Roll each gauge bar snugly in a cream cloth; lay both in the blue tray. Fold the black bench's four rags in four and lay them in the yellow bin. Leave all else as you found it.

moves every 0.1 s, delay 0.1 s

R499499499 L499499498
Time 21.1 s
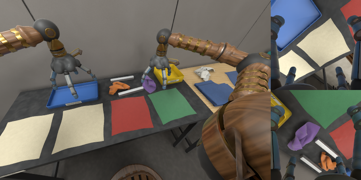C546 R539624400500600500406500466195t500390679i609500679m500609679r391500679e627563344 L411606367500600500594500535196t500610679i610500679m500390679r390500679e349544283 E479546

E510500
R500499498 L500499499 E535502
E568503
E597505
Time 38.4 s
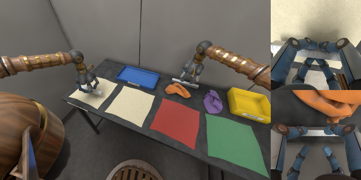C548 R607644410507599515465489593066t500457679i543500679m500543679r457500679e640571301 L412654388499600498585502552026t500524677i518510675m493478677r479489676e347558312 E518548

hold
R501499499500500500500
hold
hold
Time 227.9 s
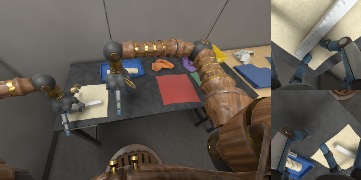C554 R477633342500600500400500496040t500470679i646500658m500529679r354500658e578577363 L402658323500600500599500515040t500530679i646500657m500470679r354500657e329551258 E490554

R499501496
R498501496 L501499501
R498501496
R499501497 L501499501
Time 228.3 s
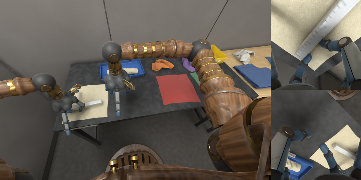C554 R476633341500600500400500496040t500470679i646500658m500529679r354500658e577577363 L402658324500600500599500515040t500530679i646500657m500470679r354500657e329551258 E490554

R499501496 L501499501
R499501496 L501499501
R499501496 L500499501
R499501496500501500500 L500499501
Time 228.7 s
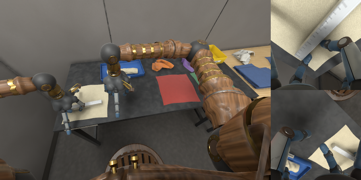C554 R475634339500600500400500496040t500470679i646500658m500529679r354500658e576578363 L402658324500600500599500515040t500530679i646500657m500470679r354500657e330551259 E490554

R499501496 L501499501
R499501496 L501499501
R499501496 L501499501
R499501496 L501499501
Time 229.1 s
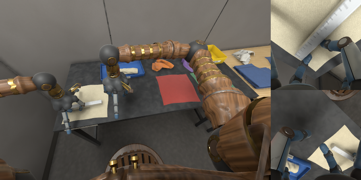C554 R474635338500600500400500497040t500470679i646500658m500529679r354500658e574578363 L401658325500600500599500515040t500530679i646500657m500470679r354500657e330551259 E490554

R498501496 L501499501
R498501496
R499501496 L501499500m501501500
R499501496 L501499501
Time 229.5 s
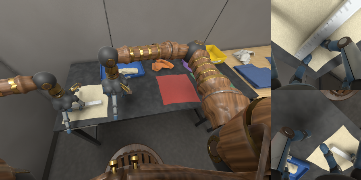C554 R473636337500600500400500497040t500470679i646500658m500529679r354500658e573579363 L401658326500600500599500515040t500530679i646500657m500470679r354500657e330551260 E490554

R499501496 L501499501
R499501496 L501499501
R499501496 L501499501
R499501496 L500499501m501500500
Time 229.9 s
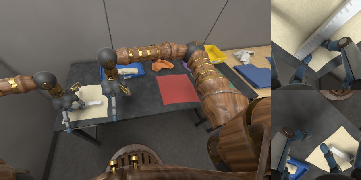C554 R472637335500600500400500497040t500470679i646500658m500529679r354500658e571579364 L401658327500600500599500515040t500530679i646500657m500471679r354500657e330552260 E490554

R499501496 L500499501
R499501496 Lm500499500
R499500497 L501499500
R500500498 L501499500m499500500
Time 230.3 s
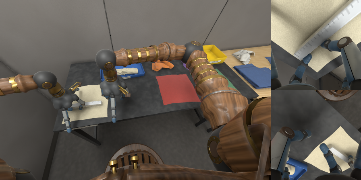C554 R471637334500600500400500497040t500470679i646500658m500529679r354500658e570580364 L401658327500600500599500515040t500530679i646500657m501471679r354500657e330552260 E490554

hold
R501500499 L501499500
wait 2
R501499499
hold
R499501497 L501499498
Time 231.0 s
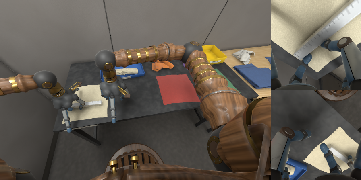C554 R471637333500600500400500497040t500470679i646500658m500529679r354500658e570580364 L401658327500600500599500515040t500530679i646500657m500470679r354500657e330552261 E490554

R497503495 L501498496
R495504493 L501497493
R493505491 L500496492
R492507490 L500496491
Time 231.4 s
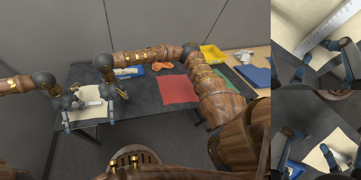C554 R469639331500600500400500497040t500470679i646500658m500529679r354500658e567581364 L401658326500600500599500515040t500530679i646500657m500470679r354500657e330551259 E490554

R492507490 L501497491
R492507490 L500497491
R491507489e487503500 L499497491
R491507489e487502500 L499497490499499500500
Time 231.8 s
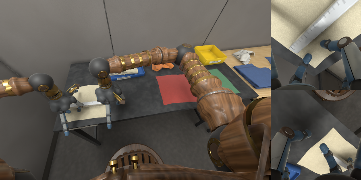C554 R464643327500600500400500497040t500470679i646500658m500529679r354500658e560583364 L400656322500600500599500515040t500530679i646500657m500470679r354500657e329549255 E490554

R491507490 L498497490499498500500
R491508491 L497498491500498500500
R490507491 L497498492500498500500
R489506492 L497498491500498500500
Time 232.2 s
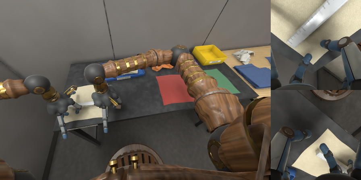C554 R460646323500600500400500497040t500470679i646500658m500529679r354500658e556584364 L399656318500600500598500518040t500530679i646500657m500470679r354500657e329549252 E490554

R489507493 L497498491500498500500
R488507493 L497499491500498500500
R488507493 L497499491500498500500
R488507494 L496499491500498501500
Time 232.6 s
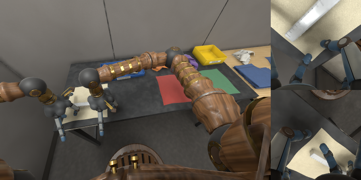C554 R453650320500600500400500497040t500470679i646500658m500529679r354500658e548587363 L397655314500600500598500521040t500530679i646500657m500470679r354500657e328548246 E490554

R489506494 L497498492500498501500
R489506494e486501498 L497498492500498500500
R489506494e486500498 L497498492500498500500
R490505494 L497499492
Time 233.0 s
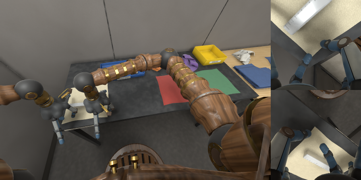C554 R448653318500600500400500497040t500470679i646500658m500529679r354500658e543588362 L395655311500600500597500524040t500530679i646500657m500470679r354500657e328547242 E490554

R492504495 L498499494500499500500
R495503497 L499499495
R497502498 L500498497500499500500
hold
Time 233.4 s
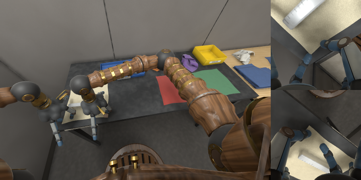C554 R445655317500600500400500497040t500470679i646500658m500529679r354500658e539589361 L394655309500600500597500526040t500530679i646500657m500470679r354500657e328546239 E490554

R500500499 L501499499
hold
R501499499
L501500499
R502503499 L502503499
R502507499 L502506499
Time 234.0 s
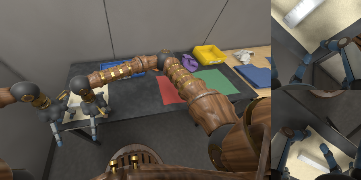C554 R444655317500600500400500497040t500470679i646500658m500529679r354500658e539589361 L394655309500600500597500526040t500530679i646500657m500470679r354500657e328546238 E490554

R501509499 L502508499
R501508499 L502508499
L501505499
R502500499
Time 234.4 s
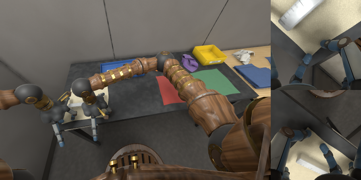C554 R445659316500600500400500497040t500470679i646500658m500529679r354500658e539591361 L394659309500600499597500526040t500530679i646500657m500470679r354500657e327549240 E490554

hold
hold
hold
R500500500
R500501499 L501500499
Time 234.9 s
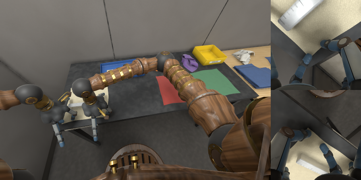C554 R445659317500600500400500497040t500470679i646500658m500529679r354500658e539592361 L394659309500600500597500526040t500530679i646500657m500470679r354500657e327549240 E490554

R501501499 L501501499
R502501499
R502502499
L501500499
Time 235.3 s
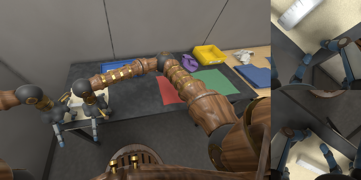C554 R445659317500600500400500497039t500471679i646500658m500530679r354500658e539592361 L394659309500600500597500526040t500530679i646500657m500470679r354500657e327549240 E490554

L501501500
hold
L501501499
hold
Lt500501500
hold
Rt500499500 Lm501499501
Lt500501501
Rt500502500m500497500 Lt500499501m500502501
R500501499t500504500m500495500 L502501500t500496500m500504500
R499501499t500504500 L503501500t500495500m500505500
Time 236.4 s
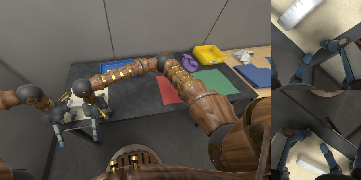C554 R445659317500600500400500497037t500472679i646500658m500529679r354500658e539592361 L394659309500600500597500526037t500529679i646500657m500472679r354500657e327550240 E490554

R499502499t500504500m500495500 Lt500495500m500505500
R500502499t500504501m500495500 L502501499t500495500m500504500
R500501499t500504501m500495500 L503501499t500500499m500505500
R500502499t500504500m501500500 Lt500501500m500505500
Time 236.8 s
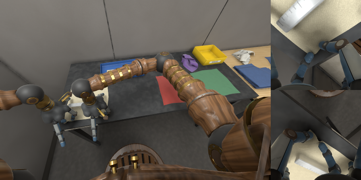C554 R443659316499600500400499497027t500477679i646500658m500524679r354500658e538592361 L395659309500600500597500526026t500524679i646500657m500478679r354500657e327550241 E490554

R500502499t500505500 L502501499m500504500
R500502499t500505500 L503501499m500504501
R499501499t500504500 L504501500m500504501
R499501499t500504500 L504501500m500504501
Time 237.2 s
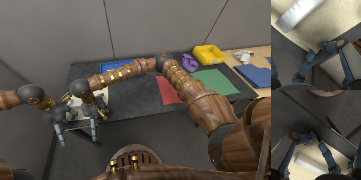C554 R443659316500600500400500497018t500485678i646500658m500523678r354500658e537592361 L396659309500600500597500526019t500524678i646500657m500485678r354500657e327550242 E490554

R499502499t500504500 L504501499m500504500
R498502499t500503501 L504501499m500504500
R498501499t500503501m500502501 Lm500504500
R499501499t500503501 L503501500m500504501
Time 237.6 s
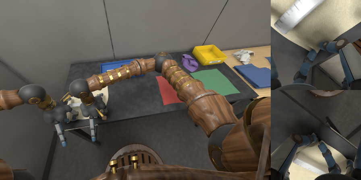C554 R442660316500600500400500497012t500491678i646500658m500523678r354500658e536592360 L397659309500600500597500526013t500524678i646500657m500491678r354500657e327550243 E490554

Rt500504501 L503502500m500504502
R500502499t500504501 Lm500505503
Rt500504502 Lt500500501m500503501
R501502499t500502500m500496499 Lt500496499i498500501m500503497r502500501
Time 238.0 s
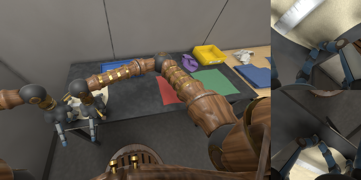C554 R441660316500600500400500497005t500498679i646500658m500523678r354500658e536592360 L397659310500600500597500526005t500524678i646500657m500499679r354500657e327550243 E490554

R501502499t500504496i496500503m500490496r505500504 L501502499t500492497i495500505m500508494r506500505
Rt500506494i493500506m500484493r508500506 L501501499t500491496i492500506m500512493r507500506
R501500499t500506495i492500506m500486493r508500506 Li492500506r508500506
Ri492500506r508500506 Li492500506r508500506
